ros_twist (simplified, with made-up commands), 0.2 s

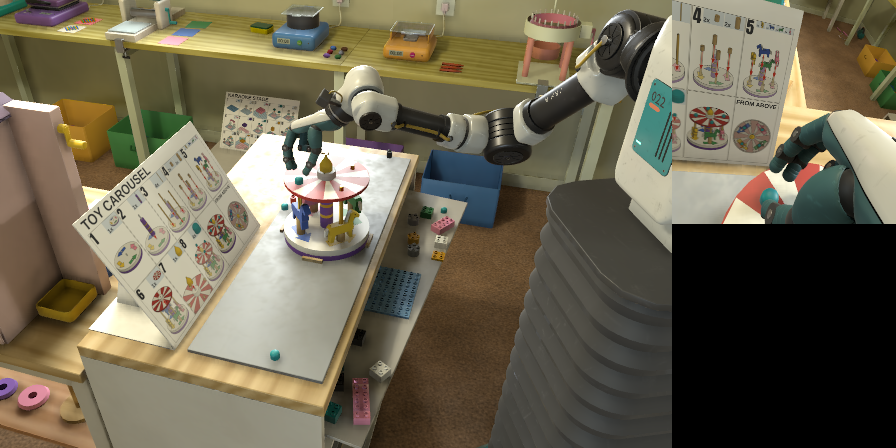R 530 -457 1013, 25 24 -94, 71 -71 1, 24, tips 15 28 125, 24 66 125, 7 66 126, -10 41 65, -22 40 58. Base. Camera 601 655 1652, -11 -81 -58, -99 13 0

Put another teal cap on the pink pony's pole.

twist: {linear: {x: 0.001, y: 0.001, z: 0.021}, angular: {x: 0.00, y: 0.00, z: 0.00}}
gripper: {position: 0.024}
thumb: {thumb_x: 0.000, thumb_y: 0.000, thumb_z: 0.000}
index: {index_x: 0.000, index_y: 0.000, index_z: 0.000}
middle: {middle_x: 0.000, middle_y: 0.000, middle_z: 0.000}
ring: {ring_x: 0.000, ring_y: -0.005, ring_z: 0.003}
little: {little_x: 0.004, little_y: -0.005, little_z: 0.003}
cmd_vel: {linear: {x: 0.000, y: 0.000}, angular: {z: 0.00}}
